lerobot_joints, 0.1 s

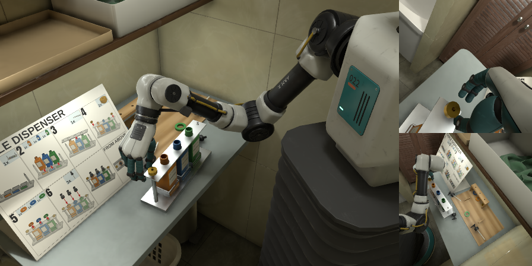R joints 17 19 111 46 -97 -33, 468 -228 144, 0 0 -100, 64 77 0, 29, tips 14 24 124, 24 69 126, 7 69 126, -10 40 66, -21 39 59. Torso joints 449. Base. Camera 496 440 808, -20 -75 -63, -97 26 0
{"j1.pos": 17.1, "j2.pos": 18.7, "j3.pos": 111.2, "j4.pos": 46.4, "j5.pos": -97.0, "j6.pos": -32.7, "grip.pos": 30, "thumb_x.pos": 14.1, "thumb_y.pos": 24.4, "thumb_z.pos": 124.3, "index_x.pos": 24.2, "index_y.pos": 68.7, "index_z.pos": 125.6, "middle_x.pos": 6.5, "middle_y.pos": 68.6, "middle_z.pos": 125.6, "ring_x.pos": -9.8, "ring_y.pos": 40.3, "ring_z.pos": 65.7, "little_x.pos": -21.3, "little_y.pos": 39.0, "little_z.pos": 59.4, "t1.pos": 449.3, "forward.pos": 0.0, "left.pos": 0.0, "turn_left.pos": 0.0}

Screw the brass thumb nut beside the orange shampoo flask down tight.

{"j1.pos": 13.5, "j2.pos": 16.5, "j3.pos": 117.1, "j4.pos": 44.2, "j5.pos": -98.7, "j6.pos": -30.9, "grip.pos": 30, "thumb_x.pos": 14.8, "thumb_y.pos": 24.5, "thumb_z.pos": 124.3, "index_x.pos": 24.2, "index_y.pos": 68.8, "index_z.pos": 125.6, "middle_x.pos": 6.5, "middle_y.pos": 68.1, "middle_z.pos": 125.5, "ring_x.pos": -9.8, "ring_y.pos": 40.2, "ring_z.pos": 65.1, "little_x.pos": -20.8, "little_y.pos": 38.7, "little_z.pos": 59.5, "t1.pos": 449.3, "forward.pos": 0.1, "left.pos": 0.0, "turn_left.pos": 0.0}
